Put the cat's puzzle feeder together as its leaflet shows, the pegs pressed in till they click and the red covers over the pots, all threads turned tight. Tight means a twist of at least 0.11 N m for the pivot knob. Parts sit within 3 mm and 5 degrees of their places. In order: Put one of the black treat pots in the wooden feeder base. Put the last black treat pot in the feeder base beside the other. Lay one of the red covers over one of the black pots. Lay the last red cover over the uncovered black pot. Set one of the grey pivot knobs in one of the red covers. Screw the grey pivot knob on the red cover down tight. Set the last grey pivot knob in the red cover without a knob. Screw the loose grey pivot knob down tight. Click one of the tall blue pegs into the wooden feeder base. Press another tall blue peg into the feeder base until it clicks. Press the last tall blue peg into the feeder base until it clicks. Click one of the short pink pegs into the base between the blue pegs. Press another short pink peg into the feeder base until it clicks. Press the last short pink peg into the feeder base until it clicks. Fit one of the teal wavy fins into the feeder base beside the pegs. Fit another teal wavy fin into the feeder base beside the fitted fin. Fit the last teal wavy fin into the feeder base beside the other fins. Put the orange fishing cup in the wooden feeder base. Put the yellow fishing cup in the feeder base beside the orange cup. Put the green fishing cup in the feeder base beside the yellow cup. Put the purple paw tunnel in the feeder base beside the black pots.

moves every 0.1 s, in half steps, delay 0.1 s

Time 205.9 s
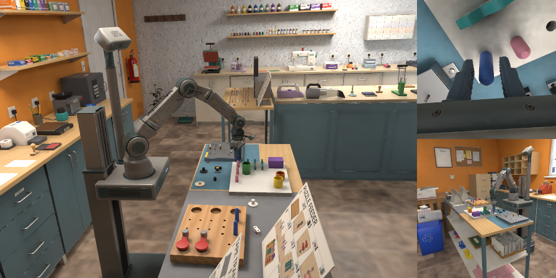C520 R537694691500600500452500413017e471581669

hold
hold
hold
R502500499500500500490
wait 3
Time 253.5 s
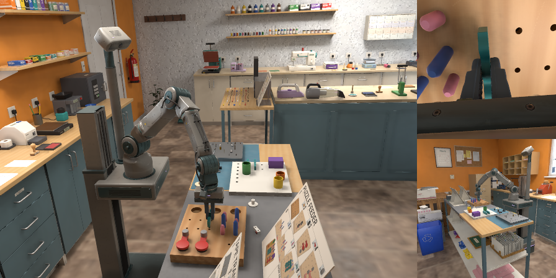C520 R496688536500600500401500514009e465580602

R500510500
R498512501
R498512501
R500510500
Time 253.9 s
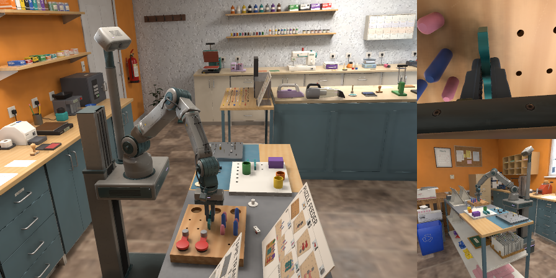C520 R496690535500600500401500514009e466581601

R500510500
R500510500
R500508500
R500504500
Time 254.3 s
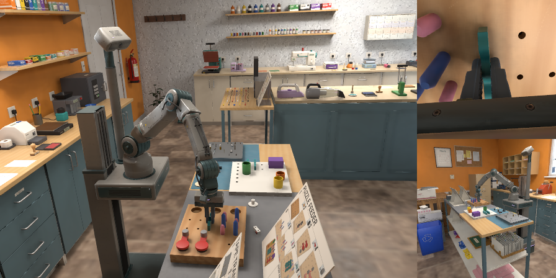C520 R496693535500600500401500514009e466582600

hold
hold
R500502500500500500511
hold
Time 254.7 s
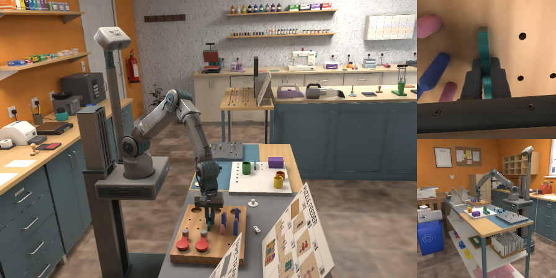C520 R496693535500600500401500514017e466582600

hold
hold
R501486502
R501460502
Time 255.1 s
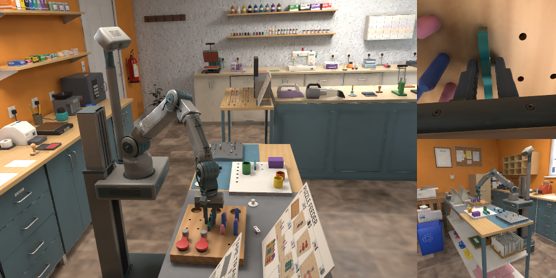C520 R496692535500600500401500514020e466582600

R506436513
R515428539
R528442567e491464560
R537468588
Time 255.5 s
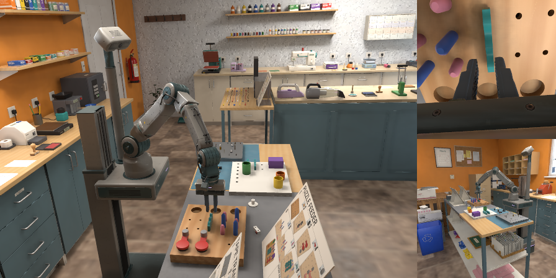C520 R500679543500600500401500514020e463574610

R541486597
R542496599
R541500600501498502500
R542500602
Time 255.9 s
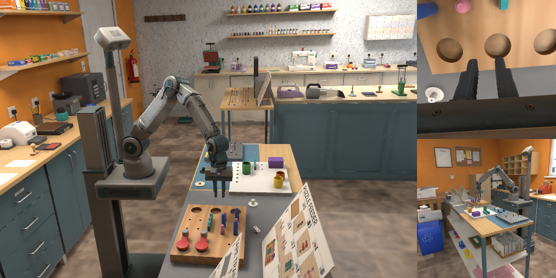C520 R509677565500600500401500514020e463570623

R544500601
R542500599
R542500599
R542500602
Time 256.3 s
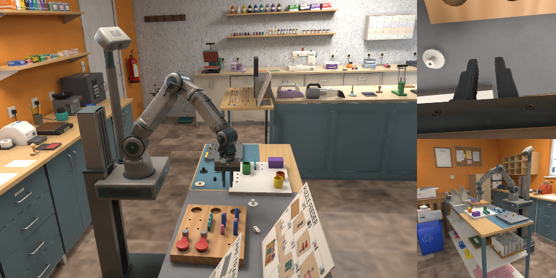C520 R519677587500600500401500514020e464569634

R542500602500498500505
R544500601
R544500601
R542500599
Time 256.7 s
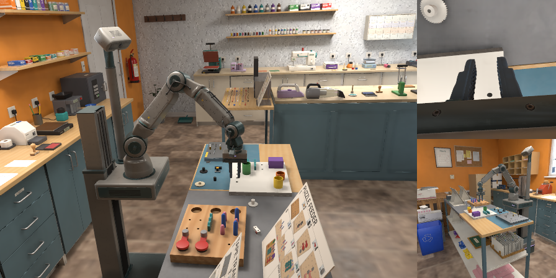C520 R529677609499600500401499513025e465569645

R542498599
R544498601
R544500601
R544500601
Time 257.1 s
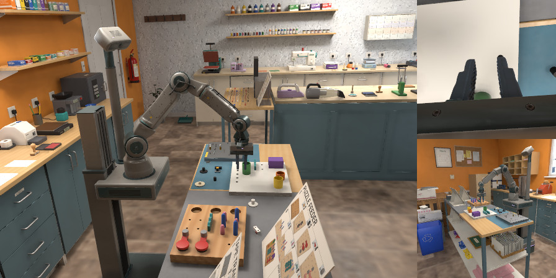C520 R538677628499600500401499513025e467571652

R541500600
R542500599500498497500
R544500601
R544500601
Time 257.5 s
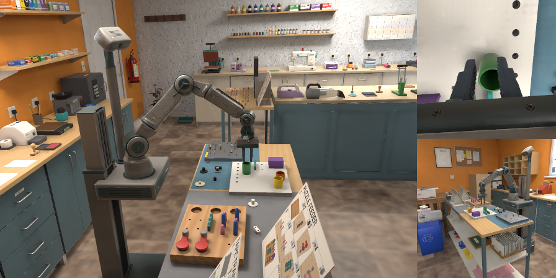C520 R549677653500600500401500512025e470578664

R542502599500500500500
R541506597e522548547
R537514586
R526526561
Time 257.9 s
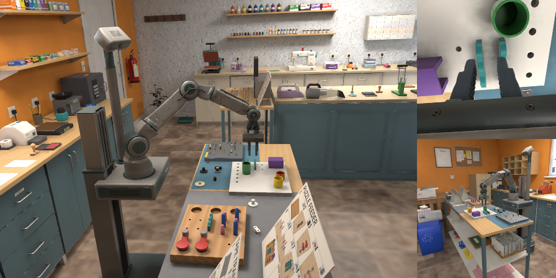C520 R557678672500600500401500512025e474585671

R516524533
R507512512
hold
hold
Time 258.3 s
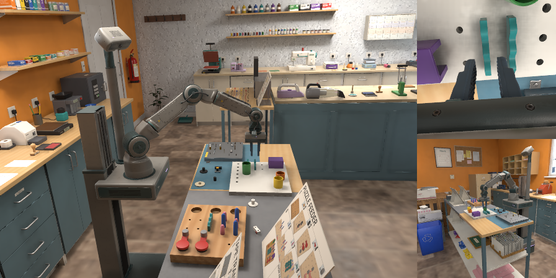C520 R560682678500600500401500512025e477592675

hold
R500500500
R500502500
R500518500
R500538500
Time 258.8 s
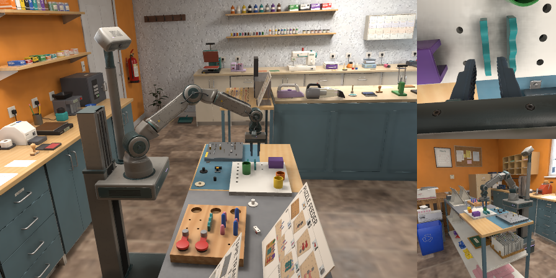C520 R560683678500600500401500512025e478592675

R500548500
R500550500
R502544499
R500540500
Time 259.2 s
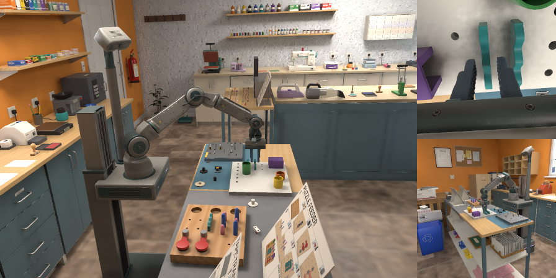C520 R560692678500600500401500512025e480596675

R500524500
hold
hold
R500500500500498500481
hold
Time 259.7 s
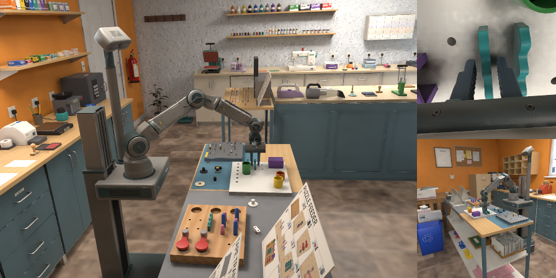C520 R560697678500600500401500512025e481598676

R500500500500500500500
hold
hold
hold
R499470498
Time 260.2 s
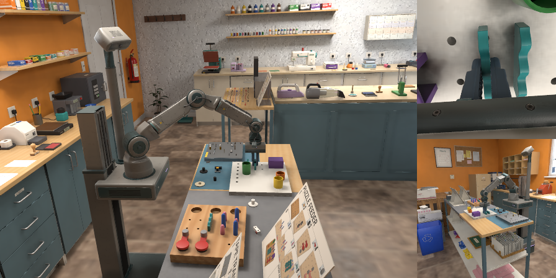C520 R560697678500600500401500511009e481598676

R499440498
R496414495
R493406485
R479416458
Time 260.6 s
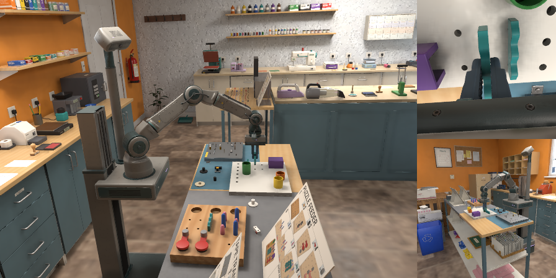C520 R559680677500600500401500511009e476590674

R464436432
R456464415
R453486408
R451498406
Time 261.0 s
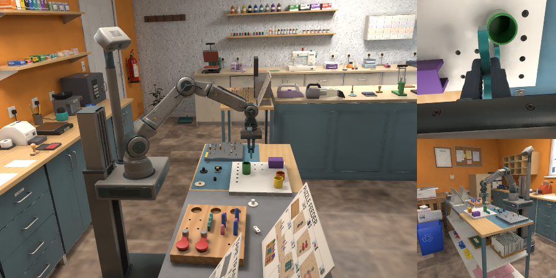C520 R552671662501600500401501511009e471580668

R451498406
R450498404
R452500403
R450500404
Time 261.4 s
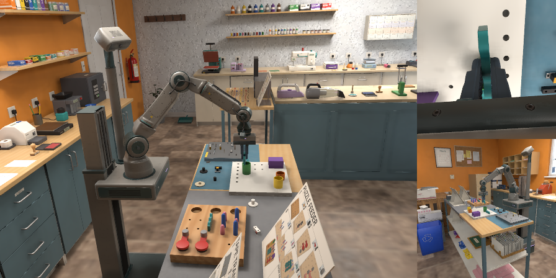C520 R539671639501600500401501511009e464570657

R450500404500502500500
R453500405
R453500405
R451500406
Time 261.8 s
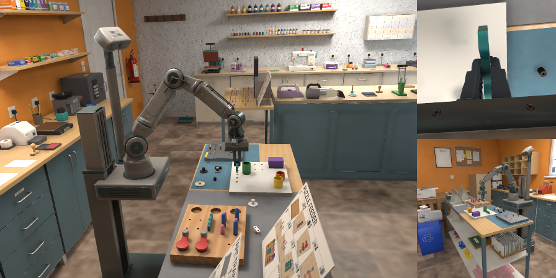C520 R530671621501600500401501512009e460566651

R450498404
R450500404
R453500405e497496467
R451500406500502503500e498498466
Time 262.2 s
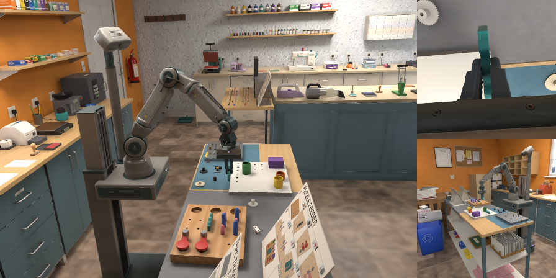C520 R517671597501600500401501512009e457563640

R451500406e498500458
R452500403e497500457
R452500403e498502456
R453500405e500504454
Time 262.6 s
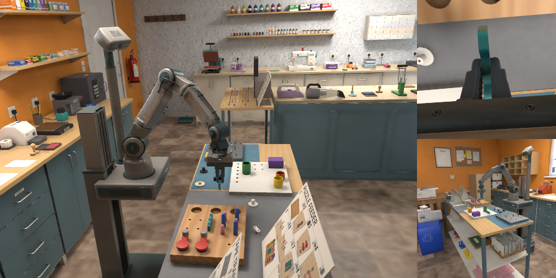C520 R506671576500600500401500513009e456564630

R453498405e500508454
R451498406500502500500e501510453
R451502406
R453508405
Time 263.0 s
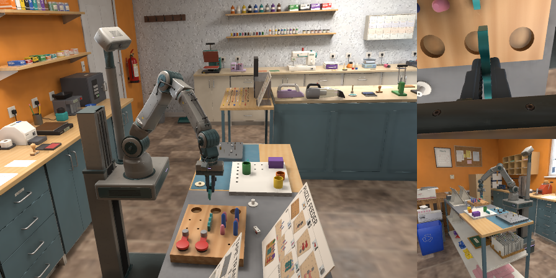C520 R495671556500600500401500514009e456566620

R454516409
R459540423
R470562440
R484568464
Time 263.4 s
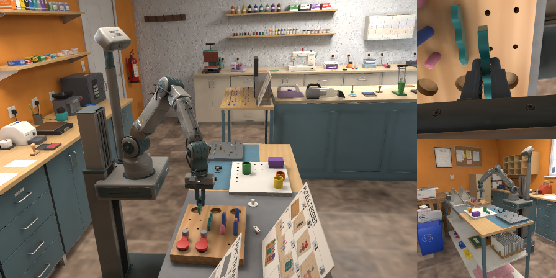C520 R486680539500600500401499514009e459572607

R494558487499500498500
R498532501
hold
R501500502
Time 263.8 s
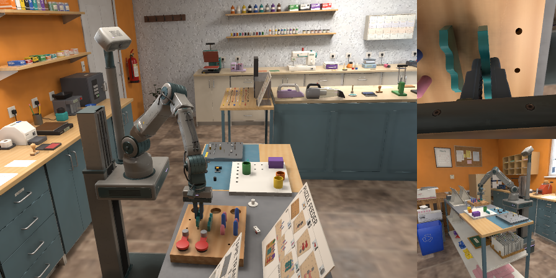C520 R485688537500600500401500514009e461576603

R500500500
hold
R500502500
R500504500
R500508500
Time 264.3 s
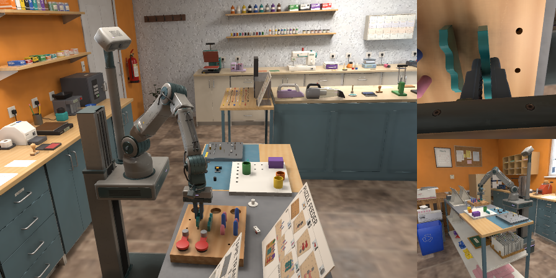C520 R485688537500600500401500514009e461576603

R498510501
R498512501
R500512500
R500512500
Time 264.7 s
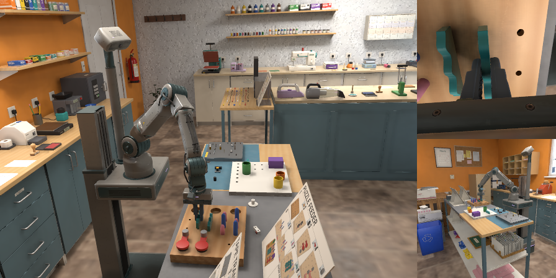C520 R485690537500600500401500514009e462577602

R500510500
R500510500
R500508500
R500504500
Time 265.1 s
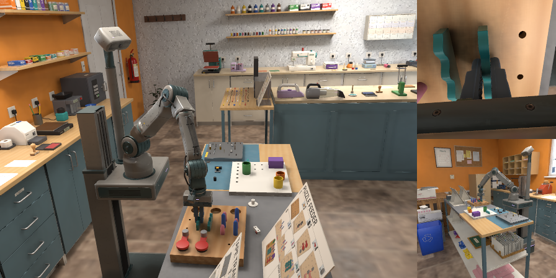C520 R485693537500600500401500514009e462578602

hold
hold
R500502500500500500511
hold
hold
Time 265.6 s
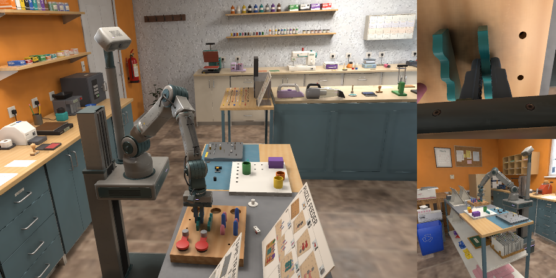C520 R485693537500600499401500514020e463578602

hold
R500486500
R500458500
R506436513
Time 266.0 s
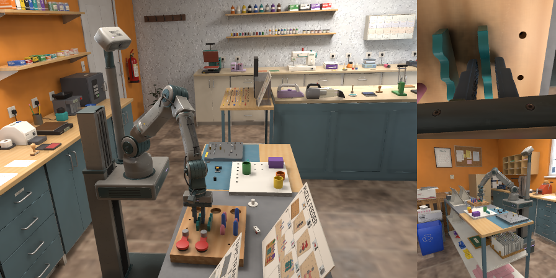C520 R485691537500600500401500514020e461576603

R517430540
R529442566
R538466587
R541486597
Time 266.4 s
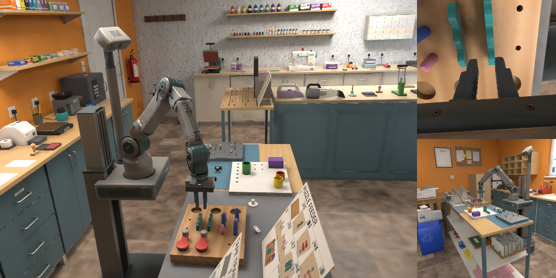C520 R490678547501600499401501514020e458568615

R544496601
R544500601
R544500601501498502500
R544500601
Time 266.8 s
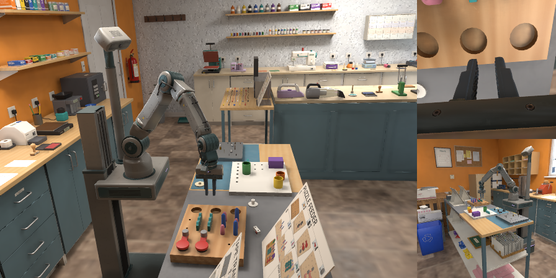C520 R499677567500600499401500514020e457565624

R544500601
R542500599
R542500599
R544500601502500499505
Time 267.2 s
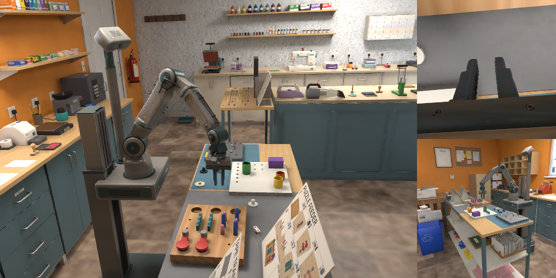C520 R509677588500600500401500513020e457564635

R545500599e505504552
R545500599500498500500
R544500601
R542500599
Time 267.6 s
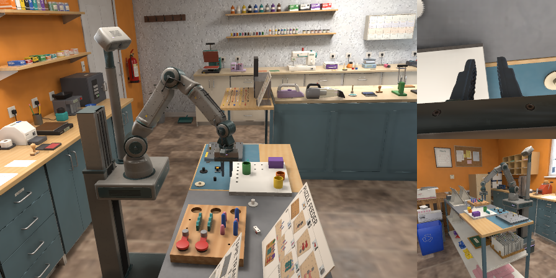C520 R520677613500600500401500512025e459565649

R544500601
R544500601
R545500599
R544500598
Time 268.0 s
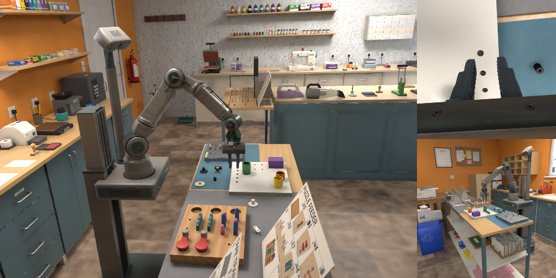C520 R530677635500600500401500512025e461569658

R545500599
R544500601
R544500601
R544502598
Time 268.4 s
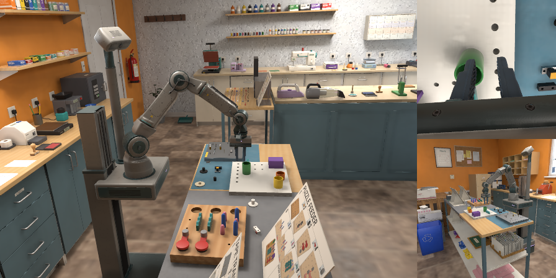C520 R539677654500600500401500512025e464573666

R543506596499498498500
R537514583
R527526560
R516526533
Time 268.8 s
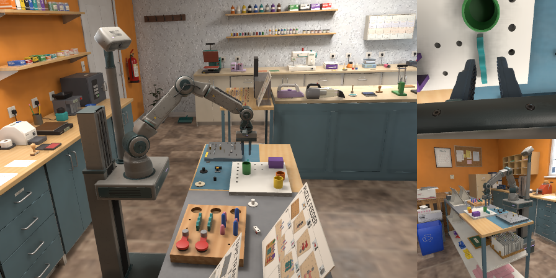C520 R549679676500600499401500511025e470583676

R506514513
hold
hold
hold
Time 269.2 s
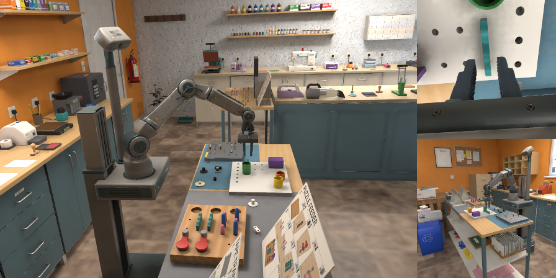C520 R550682679500600500401500511025e471585677

hold
R502520499
R502540499
R502550499
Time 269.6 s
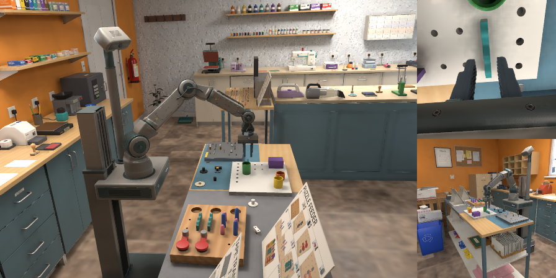C520 R550686679500600500401500511025e472586677

R500548500
R500544500
R500538500
R500522500
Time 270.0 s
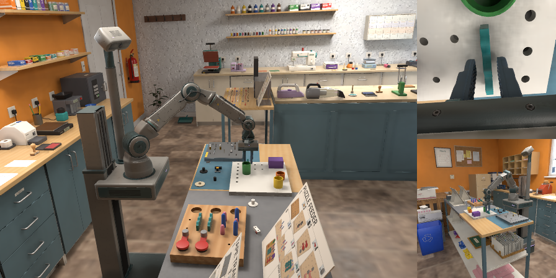C520 R550695679500600500401500511025e474590678

hold
hold
R500498500500500500481
hold
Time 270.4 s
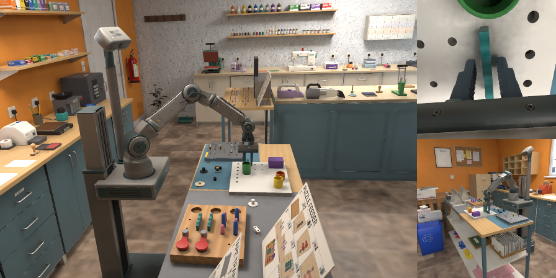C520 R550697679500600500401500511017e475591678

hold
hold
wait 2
R499472498
R499440498
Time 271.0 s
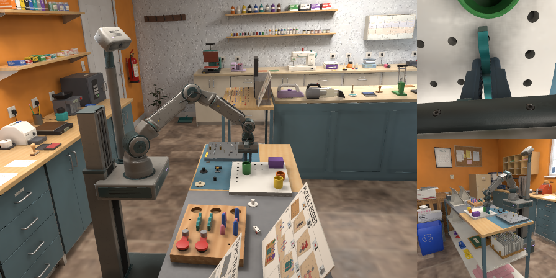C520 R550695679500600500401500511009e474590678

R496414495
R493406485
R479416461
R465436436
